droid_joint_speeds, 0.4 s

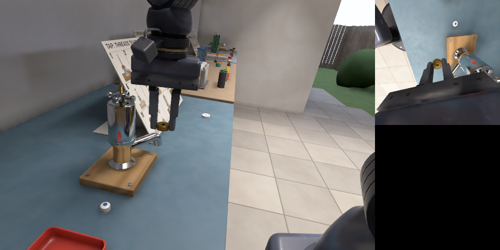R joints 36 16 98 0 67 -122, 357 -215 1018, 0 0 -100, 100 -7 0, 23. Torso joints 488. Camera 353 172 1194, -10 -90 -42, -99 6 11

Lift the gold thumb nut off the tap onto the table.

[0.01, 0.16, 0.23, 0.00, -0.38, 0.70, 1.00, 0.000]
